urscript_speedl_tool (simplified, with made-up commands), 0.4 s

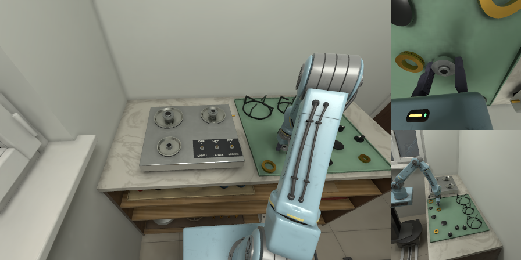R 389 647 490, -1 100 -1, -100 -1 -5, 40. Base. Camera 1542, 0 73 68, 100 0 0

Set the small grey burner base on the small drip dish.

speedl(in_tool([-0.002, 0.138, -0.109, 0.00, 0.00, 0.00]), a=5)
rq_move(148)
set_base([0.000, 0.000, 0.000])
